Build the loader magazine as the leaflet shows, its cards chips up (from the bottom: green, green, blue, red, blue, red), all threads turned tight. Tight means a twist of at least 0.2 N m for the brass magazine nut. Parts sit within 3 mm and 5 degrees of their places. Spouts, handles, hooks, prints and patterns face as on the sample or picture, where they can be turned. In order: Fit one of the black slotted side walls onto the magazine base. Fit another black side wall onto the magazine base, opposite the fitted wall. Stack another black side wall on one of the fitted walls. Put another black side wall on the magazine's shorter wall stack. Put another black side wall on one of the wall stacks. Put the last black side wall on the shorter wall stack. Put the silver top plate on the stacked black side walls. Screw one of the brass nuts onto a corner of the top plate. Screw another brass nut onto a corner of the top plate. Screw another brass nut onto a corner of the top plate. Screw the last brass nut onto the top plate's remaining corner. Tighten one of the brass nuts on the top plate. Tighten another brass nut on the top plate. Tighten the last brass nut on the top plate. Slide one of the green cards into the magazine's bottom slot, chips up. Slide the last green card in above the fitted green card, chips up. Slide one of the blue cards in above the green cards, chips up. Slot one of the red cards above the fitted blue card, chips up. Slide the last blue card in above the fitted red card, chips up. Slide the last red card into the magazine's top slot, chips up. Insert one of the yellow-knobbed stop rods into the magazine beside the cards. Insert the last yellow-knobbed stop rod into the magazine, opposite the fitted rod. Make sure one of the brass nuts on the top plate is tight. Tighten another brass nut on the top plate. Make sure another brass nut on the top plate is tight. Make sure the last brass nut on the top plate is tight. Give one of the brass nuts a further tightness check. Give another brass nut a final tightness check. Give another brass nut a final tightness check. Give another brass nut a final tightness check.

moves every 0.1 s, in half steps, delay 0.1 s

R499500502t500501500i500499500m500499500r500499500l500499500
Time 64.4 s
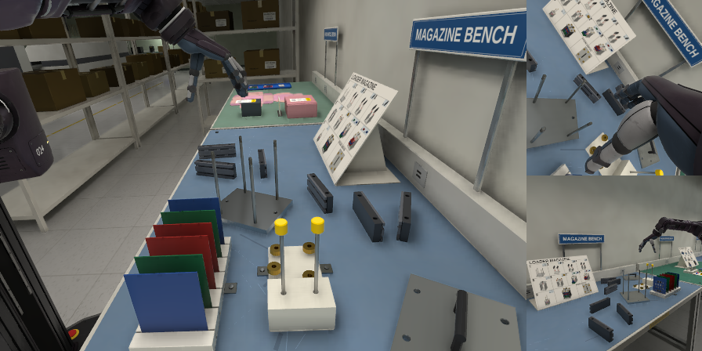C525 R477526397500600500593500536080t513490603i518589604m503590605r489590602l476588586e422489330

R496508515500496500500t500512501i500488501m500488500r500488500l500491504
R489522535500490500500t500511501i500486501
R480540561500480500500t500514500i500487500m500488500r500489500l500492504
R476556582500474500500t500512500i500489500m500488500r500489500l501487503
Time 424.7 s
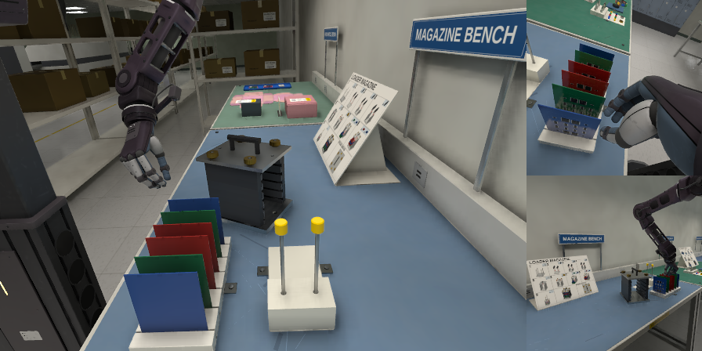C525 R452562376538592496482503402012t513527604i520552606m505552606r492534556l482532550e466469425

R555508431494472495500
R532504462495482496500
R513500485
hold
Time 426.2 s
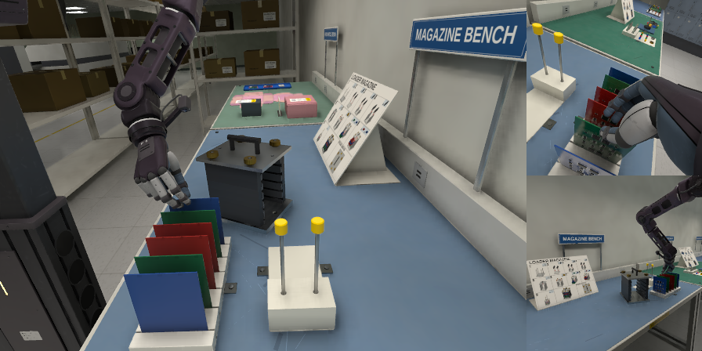C525 R462564365541591500499500400012t513527604i520552606m505552606r492534556l482532550e464474423

R497548503
R497542503
R497526503
hold
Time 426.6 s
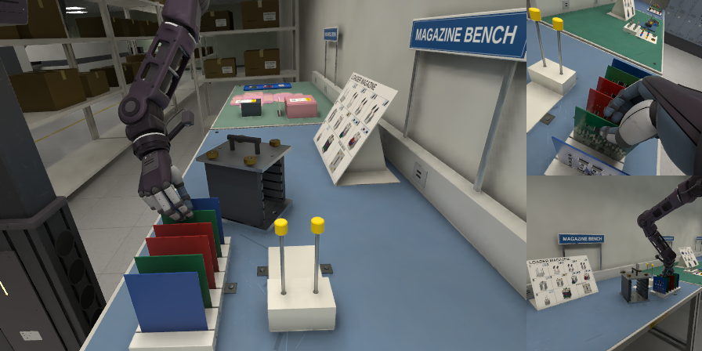C525 R462572365540592499499500400012t513527604i520552606m505552606r492534556l482532550e462480422

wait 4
R499498502
hold
hold
R499498502t500504501i500494500m500494500
Rt500504501
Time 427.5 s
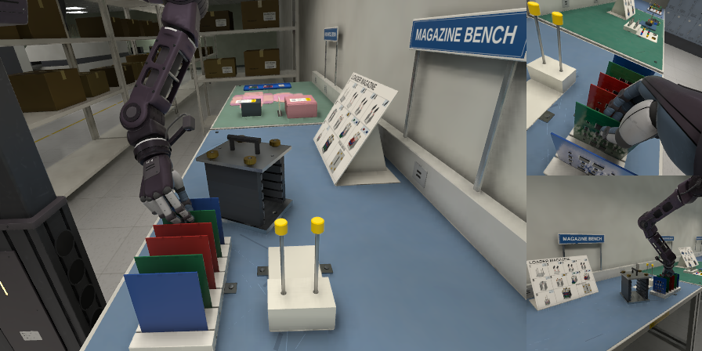C525 R462573365540592499499500400011t513527605i520551606m505551606r492534556l482532550e462480422

Rt500505500i500493500m500494500
Rt500507499i500494499m500494499
Rt500505499i500497499m500499499
Rt501513495i498493497m500494497r500500499l500500499
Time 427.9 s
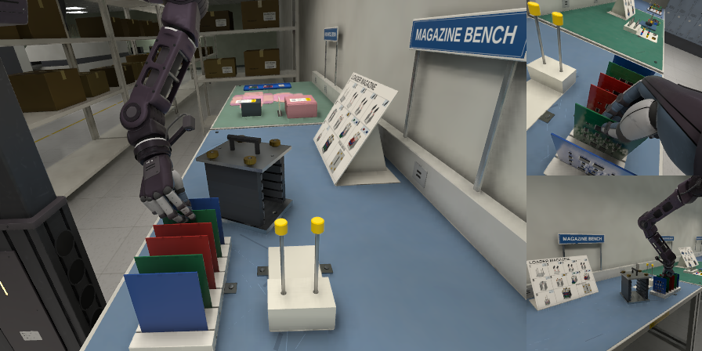C525 R462573365540592499499500400000t513532605i520544606m505544605r492534556l482532550e462480422

Rt503527486i496487494m499488493r500500497l501500498
Rt506537475i494480489m498481488
Rl501500498
R499494502i496480489m498482488r500500498l501500498
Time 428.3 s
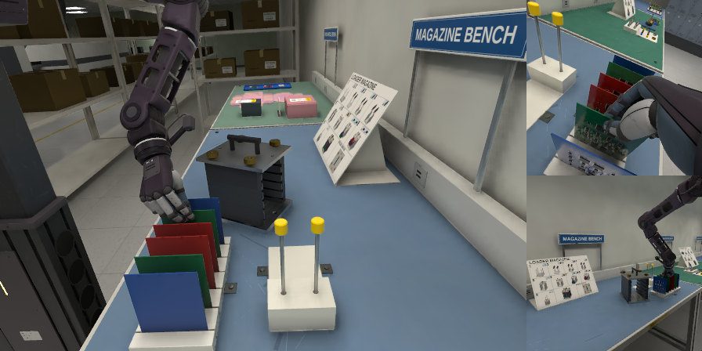C525 R462573365540592499499500400000t513536604i520543605m505544605r492534553l483532548e462480422

R499476502t506535477r500500498
R493456502r500500498l500500498
R467444501
R435444503r500500498l500500498
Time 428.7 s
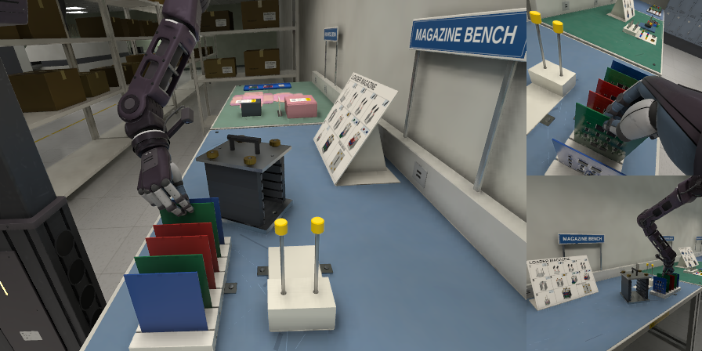C525 R460566365540592499499500400000t513536604i520543605m506544605r492534551l482533546e464476422

R399460501
R376480505501502498500e479550490
R364500516506512490500r500501498l500501499
R366508531514526478500
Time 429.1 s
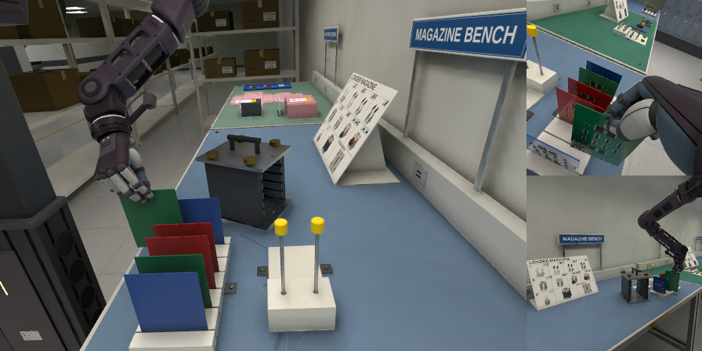C525 R440562366542591500497501400000t513536604i520543605m506544605r492534549l482533544e461482421

R381518557522546461500
R405528579531562451500e458570509
R435536605535570443500e465562557
R459538620536572442500e471550593
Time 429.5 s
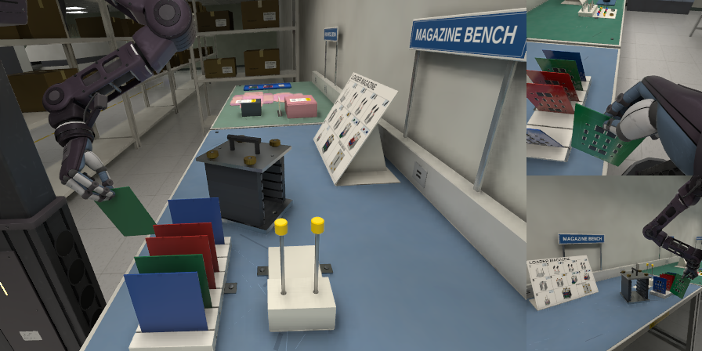C525 R421566379565576495466524409000t513536604i520543605m506544605r492535548l482534544e453496423

R484538633536572442500e479530605
R497540636535572443500e487512593
R509546636535572443500e489502588
R516550634536572442500e485496589
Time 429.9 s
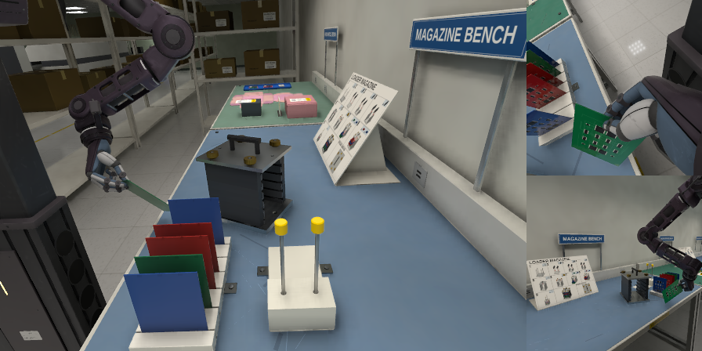C525 R421573403583550474446559440000t513536604i520543605m506544605r492535548l482534544e449500441

R525556628537572440500e479492593
R535560626536572442500e476492587
R543566623536572442500e476496566
R551566616536570444500e476506540
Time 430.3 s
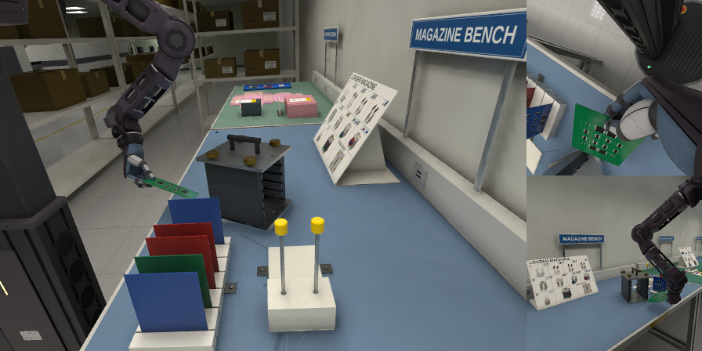C525 R427583426578528444456588482000t513536604i520543605m506544605r492535548l482534544e445499457

R554564603534564447500
R557558587530556452500
R554540551523538467500
R548520514513520482500
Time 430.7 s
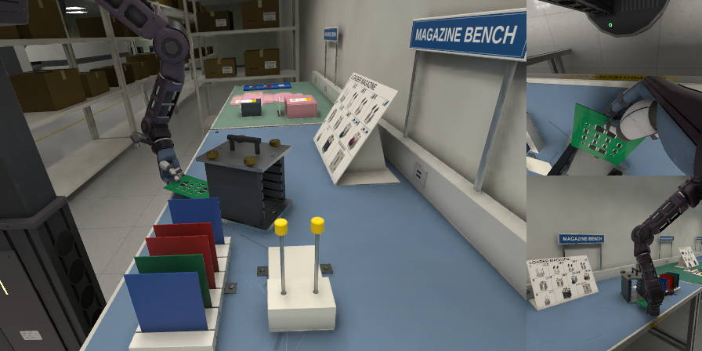C525 R437594442560519422485598512000t513536604i520543605m506544605r492535548l482534544e440502460

R532506493
hold
hold
hold
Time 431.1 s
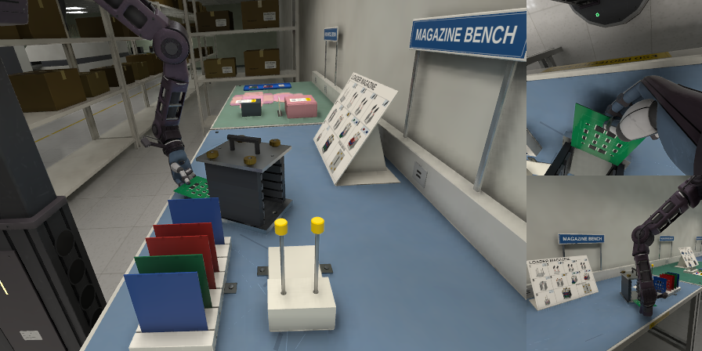C525 R441595441558519421488598515000t513536604i520543605m506544605r492535548l482534544e441502459

hold
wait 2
R498500496m498481487r500501499l500501499
hold
hold
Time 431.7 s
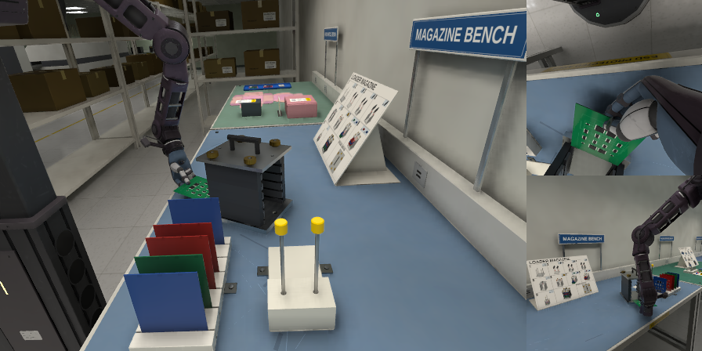C525 R441595441558519421488598515000t513536604i520543605m505544605r492535548l482534543e441502459

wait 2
R501500498499500502500
R505500497
R510500495496500502500
R511498493496498502500
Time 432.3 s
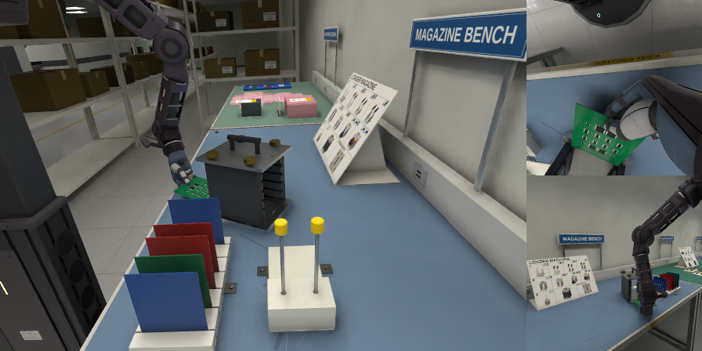C525 R442595441558519421487598514000t513536604i520543605m505544605r492535547l482535543e442502459

R511498493
R509498492
R511500493
R511500493
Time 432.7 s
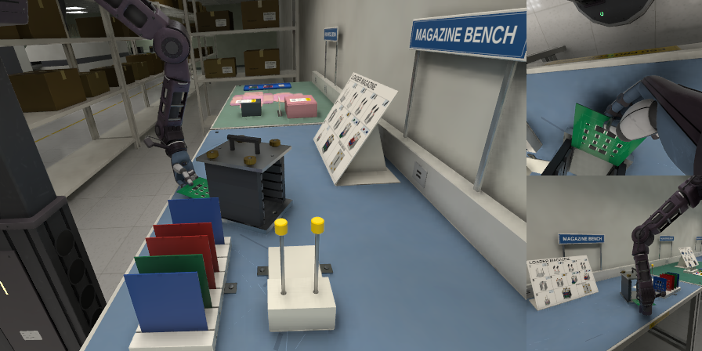C525 R444595439559518421486598512000t513536604i520543605m505544605r492535547l482535543e442502458

R511500493
R508498494
R508498494
hold
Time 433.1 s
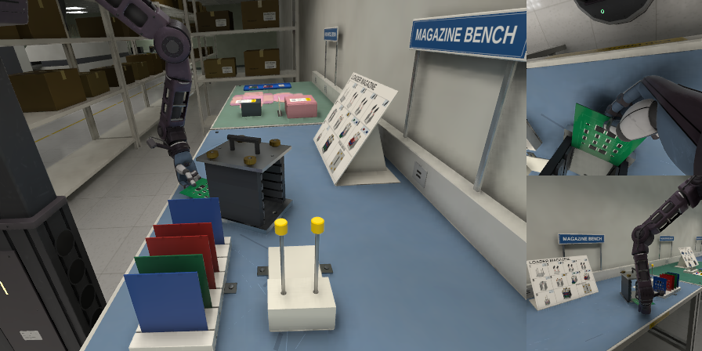C525 R446595438559518421486598512000t513536604i520543605m505544605r492535547l482535543e443501457

hold
hold
R514502493507500511500t505532480i495483490m499483489r499501499l500501500
R530504483512500523500t504526486i496486493m499486492
